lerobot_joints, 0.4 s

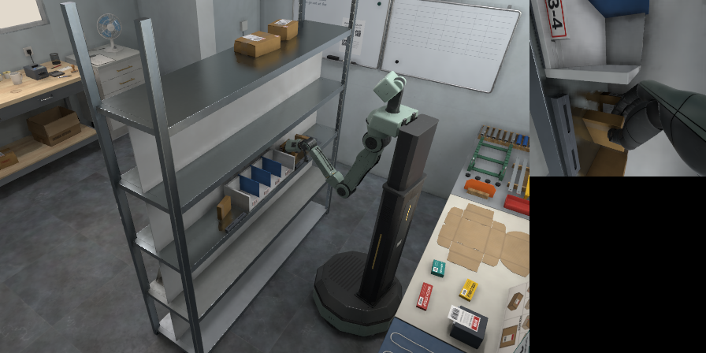R joints -3 13 117 -16 -73 -49, 683 -56 77, 39 -66 -64, 86 51 0, 22, tips 20 36 148, 31 77 150, 8 77 150, -13 48 75. Torso joints 577. Base. Camera -730 1636 1440, 57 -57 -58, -70 -71 1
{"j1.pos": -3.1, "j2.pos": 12.9, "j3.pos": 116.8, "j4.pos": -16.4, "j5.pos": -72.5, "j6.pos": -48.8, "grip.pos": 19, "thumb_x.pos": 19.7, "thumb_y.pos": 35.9, "thumb_z.pos": 148.3, "index_x.pos": 30.5, "index_y.pos": 77.1, "index_z.pos": 149.9, "middle_x.pos": 7.9, "middle_y.pos": 76.9, "middle_z.pos": 149.8, "ring_x.pos": -13.5, "ring_y.pos": 48.5, "ring_z.pos": 74.9, "t1.pos": 577.3, "forward.pos": 0.0, "left.pos": 0.0, "turn_left.pos": 0.0}

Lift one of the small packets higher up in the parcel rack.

{"j1.pos": -2.8, "j2.pos": 13.1, "j3.pos": 120.5, "j4.pos": -15.8, "j5.pos": -76.2, "j6.pos": -50.2, "grip.pos": 6, "thumb_x.pos": 21.3, "thumb_y.pos": 51.9, "thumb_z.pos": 143.8, "index_x.pos": 29.4, "index_y.pos": 68.3, "index_z.pos": 147.7, "middle_x.pos": 7.5, "middle_y.pos": 69.4, "middle_z.pos": 147.1, "ring_x.pos": -13.5, "ring_y.pos": 49.6, "ring_z.pos": 70.4, "t1.pos": 577.4, "forward.pos": 0.0, "left.pos": 0.0, "turn_left.pos": 0.0}
